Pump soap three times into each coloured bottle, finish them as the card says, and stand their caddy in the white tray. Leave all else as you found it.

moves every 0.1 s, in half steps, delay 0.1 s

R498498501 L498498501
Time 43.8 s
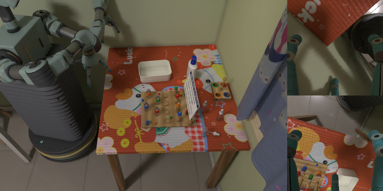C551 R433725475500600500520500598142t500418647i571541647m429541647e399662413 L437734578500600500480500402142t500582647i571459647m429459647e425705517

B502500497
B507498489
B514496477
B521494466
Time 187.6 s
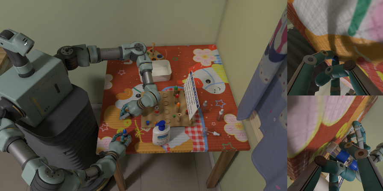C551 R474770401528541587511409540028t500528602i520507651m483504650e419696317 L469774438429571502571571498020t500472601i509495647m485493650e491708500

Lt500500499m500504499
hold
L498498499t500500499
hold
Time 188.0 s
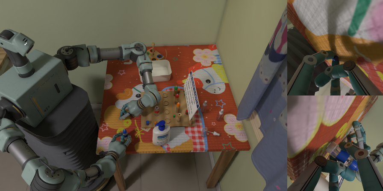C551 R474770401528541587511409540028t500528602i520507651m483504650e419696317 L469774438429571502571571498020t500472600i509495647m485493649e491708500

L498496499t500500499
L498494499t500500501
hold
L498492499t500501499
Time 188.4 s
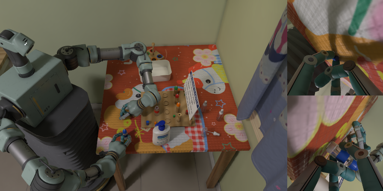C551 R474770401528541587511409540028t500528602i520507651m483504650e419696317 L469773438429571502571571498020t500472599i509495647m484494649e491708500

L498486501t500501499m500502499
L498480501i499500500
L498472501t500500499m499501500
L498466499m499500500
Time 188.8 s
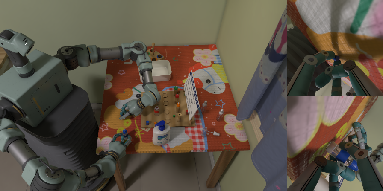C551 R474770401528541587511409540028t500528602i520507651m483504650e419696317 L469771438429571502571571498019t500473599i508495647m483497649e491707501

L498470499i496502498m498502500
Lt500500501m498502499
Lt500499502
Lm499502499
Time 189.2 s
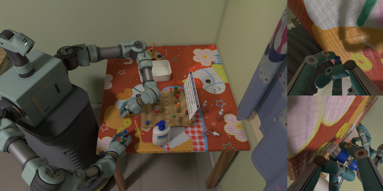C551 R474770401528541587511409540028t500528602i520507651m483504650e419696317 L469767438429571501571571498019t500473599i506497646m480499649e491705501

Lt500500499
Lt500501500m499502500
L498498499496504499500
L499496498485514500500t500501500m499501500
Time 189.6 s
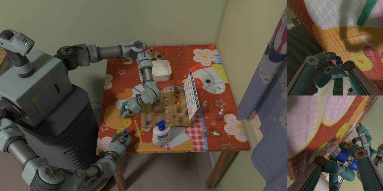C551 R474770401528541587511409540028t500528602i520507651m483504650e419696317 L469767438429571502571571498020t500473599i505497645m479500648e491705501

L500496500475524499500t500500499
L500496500479520500500
L498498501487512500500
L498498499t500499501
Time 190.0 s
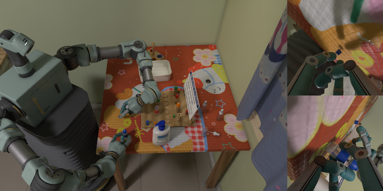C551 R474770401528541587511409540028t500528602i520507651m483504650e419696317 L469767438430571501570570484020t500473598i505497645m478501648e491705501

hold
hold
R498498501 Lt500501500
hold
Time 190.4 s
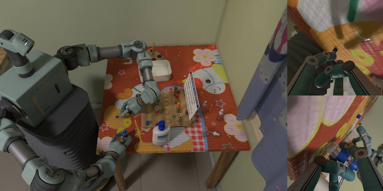C551 R474770401528541587511409540028t500528602i520507651m483504650e419696317 L469767438430571501570569481020t500472599i505497645m478501648e491705501

hold
Lt500500499
hold
L496496499501500496500t500517531i510495501m506492498
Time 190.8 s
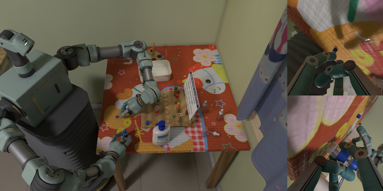C551 R475770401528541587511409540028t500528602i520507651m483504650e419696317 L469767438429571501570569482020t500473599i505497645m478501648e491705501

L492492500500500487500t500541546i513493502m503491499
L485486500499500477500t500542541m503491499
L477480499499500463500t500532521i507496501m500494500
L470476497498500451500t500514506m500497500
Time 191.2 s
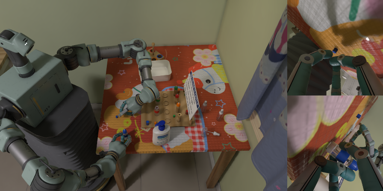C551 R475770401528541587511409540028t500528602i520507651m483504650e419696317 L469767438434575501573565482011t500504640i515492646m483493647e490704503

L465476496498500444500
L465478496498500440500
R498498499 L468482497498500438500t500502501
L472486498498500440500
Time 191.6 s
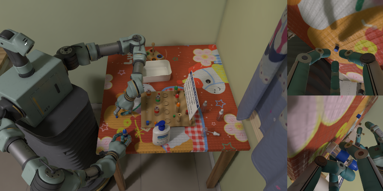C551 R475770401528541587511409540028t500528602i520507651m483504650e419696317 L465764437460591501590540481023t500518646i517490647m483490647e490699506

L476490497498500444500
L480498498498500452500
L482506497498500467500
L487510498499500482500
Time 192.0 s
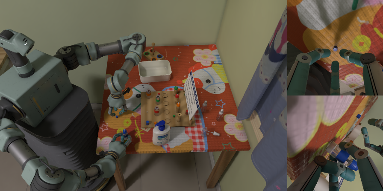C551 R475770401528541587511409540028t500528602i520507651m483504650e419696317 L461763437495600500598505481024t500520647i517490647m483490647e492695500

hold
hold
hold
hold
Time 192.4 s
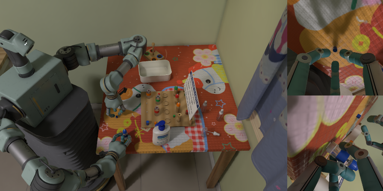C551 R475770400528541587511409540028t500528602i520507651m483504650e419696317 L460764437500600499598500481024t500520647i517490647m483490647e492695498

hold
L498518501502500499500
L498538501
L498546501
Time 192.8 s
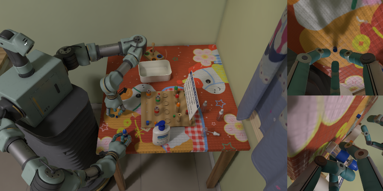C551 R475770400528541587511409540028t500528602i520507651m483504650e419696317 L460765437500600500598500481024t500520647i517490647m483490647e492696498

L498540501
L498526501
hold
hold
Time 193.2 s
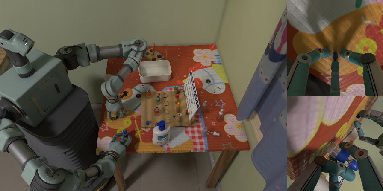C551 R475770400528541587511409540028t500528602i520507651m483504650e419696317 L460772437500600500598500481024t500520647i517490647m483490647e492700497

hold
Lt500496500i496502500m504502500
L498498501t500495500
Lt500495500i495502500
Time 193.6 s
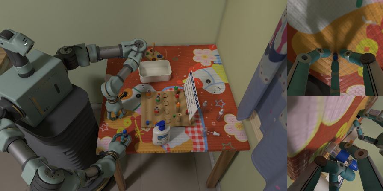C551 R474770400528541587511409540028t500528602i520507651m483504650e419696317 L460773437500600500598500481021t500518647i516491647m484491647e492701497

Lt500495500i495502500m505502500
Lt500495500i495502500m504502500
Lt500495500i496503500m504502500
Lt500495500i495503500m505503500
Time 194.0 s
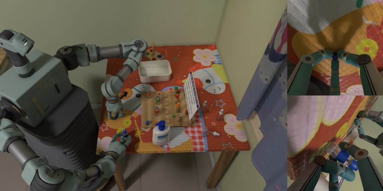C551 R475770400528541587511409540028t500528602i520507651m483504650e419696317 L460772437500600500598500481011t500513647i512493647m488493647e492701497

L499496498t500498499i496502498m504502498
L499480498t500495496i492505495m508505495
L500456494t500491494i488507492m512507492
Re503500503 L507424481t500491495i489506493m511506493e504446486
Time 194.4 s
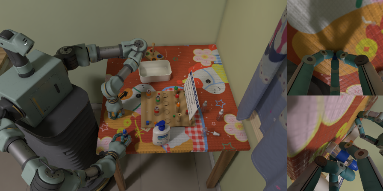C551 R475770400528541587511409540028t500528602i520507651m483504650e419696317 L461772437500600500598500481008t500512647i510494647m489494647e492700497

L514398464
L521380446t500492496
L529376429
L538394405
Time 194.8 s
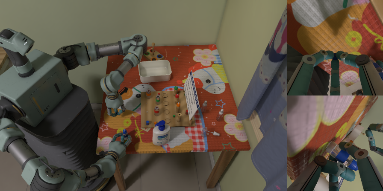C551 R475770400528541587511409540028t500528602i520507651m483504650e419696317 L464754430500600500598500481007t500511646i510494646m489494646e494686491

L545422386
L548460377
L548494383
L535522416
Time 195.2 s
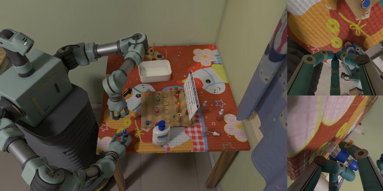C551 R475770400528541587511409540028t500528602i520507651m483504650e419696317 L470743414500600501598500481007t500511646i510494646m489494646e494680479

L519536452
L506528484
hold
hold
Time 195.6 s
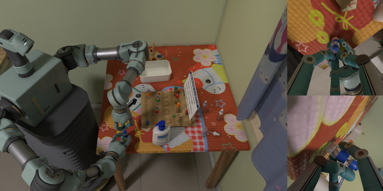C551 R475770400528541587511409540028t500528602i520507651m483504650e419696317 L475747403500600501598500481007t500511646i510494646m489494646e495683470

hold
hold
L498506501
L498512501
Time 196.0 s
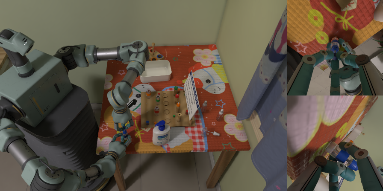C551 R475770400528541587511409540028t500528602i520507651m483504650e419696317 L475748403500600500598500481007t500511646i510494646m489494646e495683470

L498514501
L498512501
L498510501
L498508501
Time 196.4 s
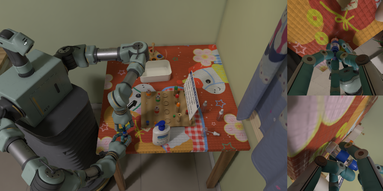C551 R475770400528541587511409540028t500528602i520507651m483504650e419696317 L475750403500600500598500481007t500511646i510494646m489494646e495685470

L498508501
L498506501
L498506501
hold
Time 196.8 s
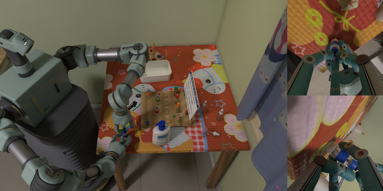C551 R474770400528541587511409540028t500528602i520507651m483504650e419696317 L475752403500600500598500481007t500511646i510494646m489494646e495686470

hold
hold
L498500501t500494497i493504496m508504496
Lt500498499i497501499m503501499
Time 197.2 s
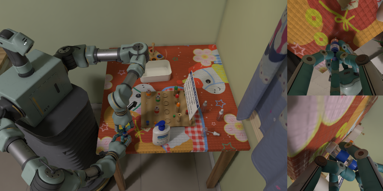C551 R474770400528541587511409540028t500528602i520507651m483504650e419696317 L475752403500600500598500481007t500511646i510494646m489494646e495686470

Lt500501500i501500500m499500500
L498500501t500502500i502499500m498499500
Lt500503500i503499500m497499500
Lt500504500i503498500m496498500
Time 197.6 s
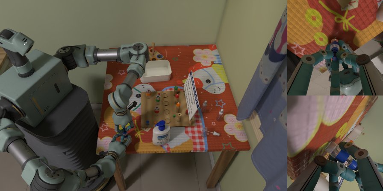C551 R475770400528541587511409540028t500528602i520507651m483504650e419696317 L475752403500600500598500481010t500512646i511494646m488493646e495686470

L498496501i503498500m497498500
L498492501t500504500
L496488501i502499500
L496486501498500501500
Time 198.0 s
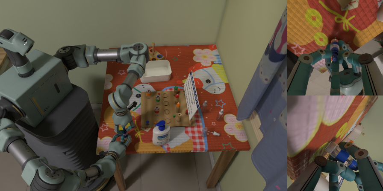C551 R475770400528541587511409540028t500528602i520507651m483504650e419696317 L475752403500600500598500481018t500516646i514492646m485491646e495686470

L496478501
L498472501
hold
L498486501
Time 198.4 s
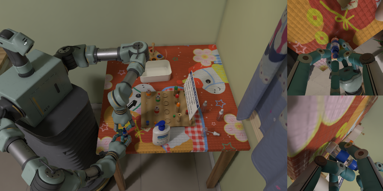C551 R475770400528541587511409540028t500528602i520507651m483504650e419696317 L475749403500600499598500481020t500518646i516491646m484491646e495684470

hold
hold
hold
hold
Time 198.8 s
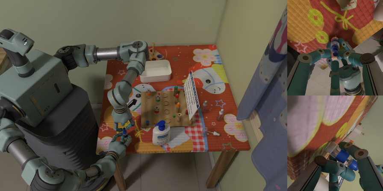C551 R475770400528541587511409540028t500528602i520507651m483504650e419696317 L475747403500600499598500481020t500518646i516491646m484491646e495683470

L499498498t500496500i496502500m504502500
L499498498502500499500
hold
Lt500496500i496502500m504502500
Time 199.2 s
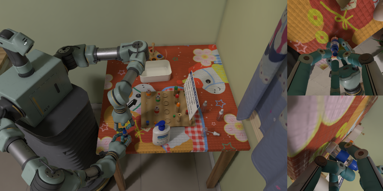C551 R475770400528541587511409540028t500528602i520507651m483504650e419696317 L475747403500600500598500481014t500515646i513493646m487493646e495683470

Lt500496500i496502500m504502500
Li496502500m504502500
L498500501t500496500i496502500m504502500
Lt500496500i496503500m504503500
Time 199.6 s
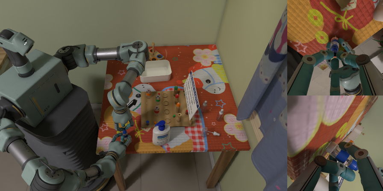C551 R475770400528541587511409540028t500528602i520507651m483504650e419696317 L475747403500600500598500481006t500511646i509494646m490494647e495683470

Lt500496500i496503500m504503500
Lt500496500i496503500m504502500
Lt500498499i496502498m504502498
Lt500496498i494503496m506503496
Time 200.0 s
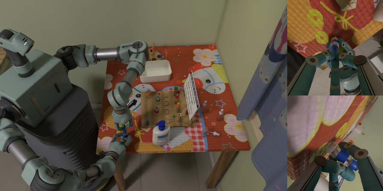C551 R475770400528541587511409540028t500528602i520507651m483504650e419696317 L475748403500600500598500481000t500508647i507496648m493496648e495683470

Lt500495498i493504496m507504496
hold
hold
L496500501
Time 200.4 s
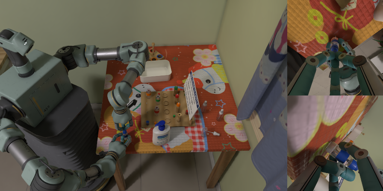C551 R475770400528541587511409540028t500528602i520507651m483504650e419696317 L475748403500600500598500481000t500508647i506496647m494496647e495683470

hold
L496502501
L498502501
L499504502
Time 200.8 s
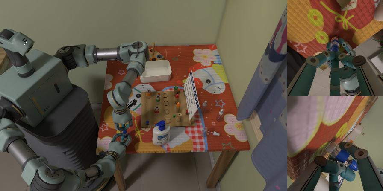C551 R475770400528541587511409540028t500528602i520507651m483504650e419696317 L475748403500600500598500481000t500508647i506496647m494496647e495683470

L499504502t500488493i484509489m516509489
L499504502t500480487i475515480m526515480
L499504502t500476484i471517475m530517475
Lt500477485
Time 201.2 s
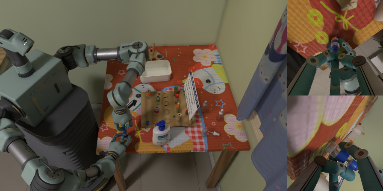C551 R474770400528541587511409540028t500528602i520507651m483504650e419696317 L475748403500600500598500481000t500506646i505497647m495497647e495684470

hold
hold
L499506502
L499508502
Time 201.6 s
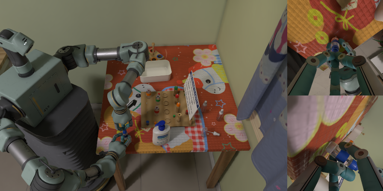C551 R474770400528541587511409540028t500528602i520507651m483504650e419696317 L475748403500600500598500481000t500506646i505497646m495497647e495684470

L499512502
L499514502
L499514502
hold
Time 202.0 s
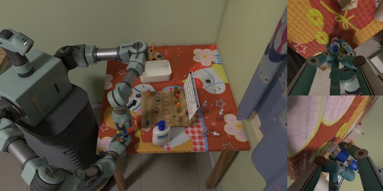C551 R474770400528541587511409540028t500528602i520507651m483504650e419696317 L475749403500600500598500480000t500506646i505497646m495497646e495684470

hold
hold
hold
hold
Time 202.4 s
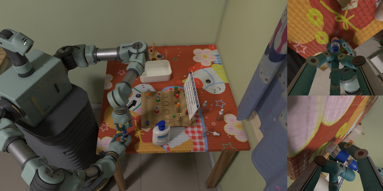C551 R474770400528541587511409540028t500528602i519507651m482504650e419696317 L475749403500600500598500480000t500506646i505497646m495497647e495684470

L501514502
L501518502
L501520504
L501522504
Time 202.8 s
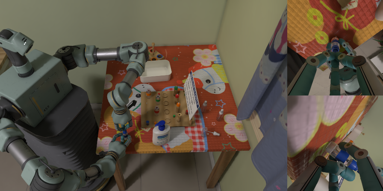C551 R474770400528541587511409540028t500528602i519507651m482504650e419696317 L475749403500600500598500481000t500506646i505497646m495497647e495684470

L501522504
hold
hold
hold
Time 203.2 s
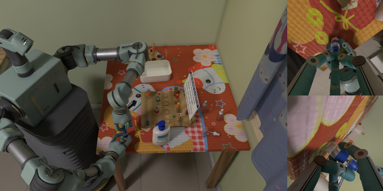C551 R474770400529541587511409540028t500528602i519506651m482504650e420696317 L475749403500600500598500480000t500506646i505497646m495497646e495685470

L499526504
L499528504
L499532504
L501534504
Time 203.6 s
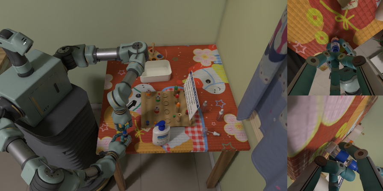C551 R474770400529541587511409540028t500528602i519506651m482504650e420696317 L475750403500600499598499481000t500506646i505497646m495497646e495685470

L501536504
hold
hold
hold
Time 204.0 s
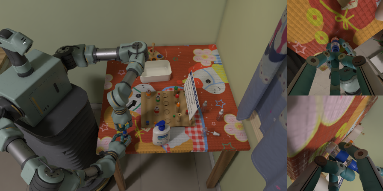C551 R474770400529541587511409540028t500528602i519506651m482504650e420696317 L475750403501600499598499481000t500506646i505497646m495497646e495685470

Lm528516477
L499530502
hold
hold
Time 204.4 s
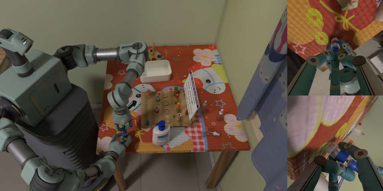C551 R474770400528541587511409540028t500528602i519506651m482504650e420696317 L475750403500600499598499481000t500506646i506497646m495498645e495685470

hold
L499514502t500478485m527515478
L498496501t500487490i480510484m518510486
L498478501t500504498i499500496m499499497
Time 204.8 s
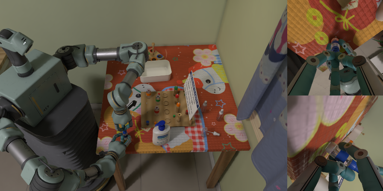C551 R474770400528541587511409540028t500528602i519506651m482504650e420696317 L475750403500600499598499481000t500506646i506498646m495498645e495685470

R498498501 L499460502t500516500i513492500m486491501
L507446508500492500500t500516501i515491501m485491501
L522450518500480500500t500513502
L553480538500468500500m493496501
